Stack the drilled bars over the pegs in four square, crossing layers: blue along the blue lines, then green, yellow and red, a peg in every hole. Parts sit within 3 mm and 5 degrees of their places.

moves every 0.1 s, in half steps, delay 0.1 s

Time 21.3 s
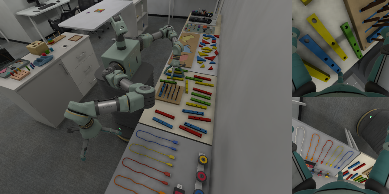C549 R430657322500600500536500593142t500392627i596555629m404555629e491613352 L549699483484587453472451418142t500601634i588449634m412449634e543640579

Lt500488509i489506509m510506508
L500496504
L500498504t500489507i489506508m511506508
Lt500490506i500500499m500499500
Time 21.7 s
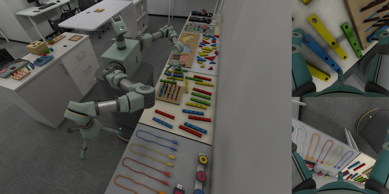C549 R430657322500600500536500593142t500392627i596555629m404555629e491613352 L549698484484587453472451418142t500590642i581454640m418454639e543640580

L497500504t500491504
Lt500493503
L499498503t500505497i494502504m508503504
Lt500503498i489506507m513506507
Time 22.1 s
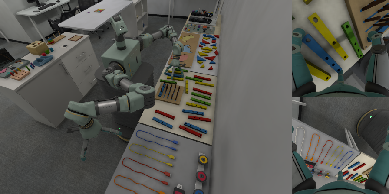C549 R430657322500600500536500593142t500392627i596555629m404555629e491613352 L549699484484587453472451418142t500581646i582453639m417453639e543640580

Lt500499500i485508508m516509508
L498498501i485507507m515507507
hold
Lm515504506
